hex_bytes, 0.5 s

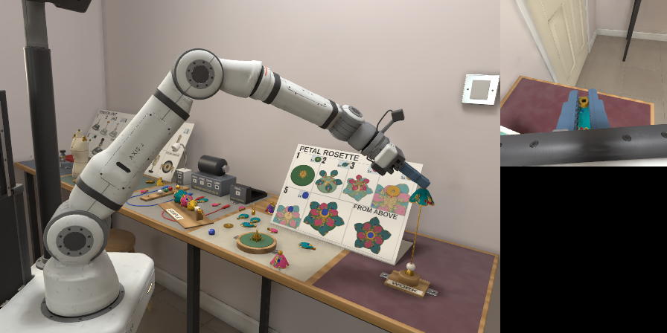R 412 209 801, 80 54 -26, -32 1 -95, 12. Base. Camera 475, 1 23 97, 100 -5 0

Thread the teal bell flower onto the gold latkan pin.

615803949800800800EDB800800800
